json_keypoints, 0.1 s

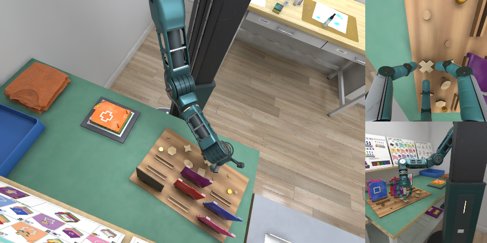R -90 420 59, 1 0 -100, 98 22 0, 46, tips 0 -31 152, 27 15 152, -27 16 152. Base. Camera 215 558 863, -25 -39 -89, -95 26 15
{"arm": {"points": [-90.7, 420.8, 178.9, -122.0, 413.0, 58.7, -58.1, 427.4, 59.0], "thumb": [0.0, -31.0, 152.5], "index": [26.8, 15.5, 152.2], "middle": [-27.1, 15.6, 152.2]}, "base": [0.0, 0.0, 0.000]}

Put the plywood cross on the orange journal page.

{"arm": {"points": [-90.7, 420.9, 174.2, -121.8, 413.2, 54.1, -58.1, 427.6, 54.4], "thumb": [0.0, -30.3, 152.4], "index": [26.4, 15.6, 152.1], "middle": [-26.2, 15.3, 152.2]}, "base": [0.3, 0.0, 0.000]}
